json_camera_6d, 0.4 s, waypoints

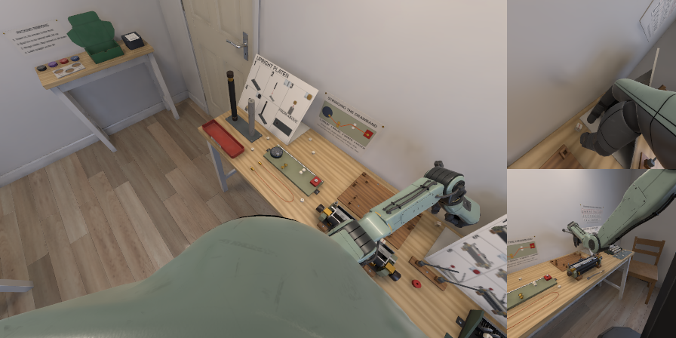R 712 166 730, 18 47 87, 87 33 -36, 10, tips 19 36 149, 21 77 150, 8 52 89, -13 48 80. Base. Camera 801, 0 -54 -84
{"arm": {"position": [0.712, 0.166, 0.730], "rotation": [0.451, -0.821, 0.349, 0.874, 0.329, -0.357], "gripper": 0.010, "thumb": [0.019, 0.036, 0.149], "index": [0.021, 0.077, 0.150], "middle": [0.008, 0.052, 0.089], "ring": [-0.013, 0.048, 0.080]}, "base": [0.000, 0.000, 0.000]}

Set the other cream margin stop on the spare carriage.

{"arm": {"position": [0.730, 0.187, 0.768], "rotation": [0.514, -0.798, 0.314, 0.834, 0.378, -0.403], "gripper": 0.010, "thumb": [0.020, 0.036, 0.149], "index": [0.021, 0.077, 0.150], "middle": [0.008, 0.052, 0.089], "ring": [-0.013, 0.048, 0.080]}, "base": [0.000, 0.000, 0.000]}
